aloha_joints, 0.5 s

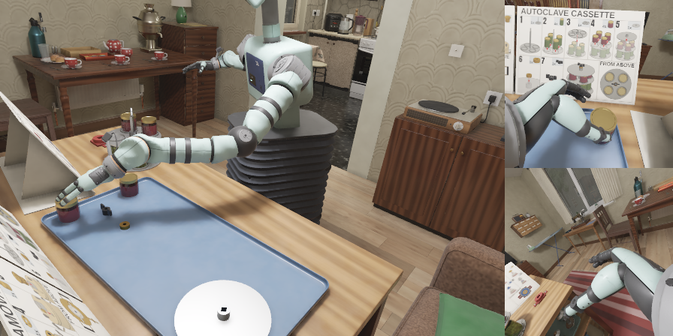R joints -49 28 53 138 109 -39 59, 274 -445 223, 72 63 -29, 63 -77 -11, 81, tips 13 -10 103, 18 89 104, 3 90 105. L joints 52 41 -17 56 40 -45 93, 752 385 94, 58 -44 -68, -60 -80 0, 70, tips 13 2 105, 18 -80 106, 3 -81 105. Torso joints 193. Base. Camera 617 1276 607, -34 -82 -45, -94 34 8
[0.908, 0.710, -0.288, 0.978, 0.691, -0.777, 1.627, 0.87, 0.013, 0.002, 0.105, 0.018, -0.080, 0.106, 0.003, -0.081, 0.105, -0.847, 0.490, 0.919, 2.417, 1.898, -0.679, 1.027, 1.00, 0.013, -0.010, 0.103, 0.018, 0.089, 0.104, 0.003, 0.090, 0.105, 0.193, 0.000, 0.000, 0.000]

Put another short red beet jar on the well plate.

[0.950, 0.650, -0.316, 0.827, 0.644, -0.658, 1.576, 0.88, 0.013, 0.002, 0.105, 0.018, -0.081, 0.105, 0.003, -0.080, 0.105, -0.847, 0.491, 0.918, 2.416, 1.897, -0.678, 1.027, 1.00, 0.013, -0.010, 0.103, 0.018, 0.089, 0.104, 0.003, 0.090, 0.105, 0.193, 0.000, 0.000, 0.000]
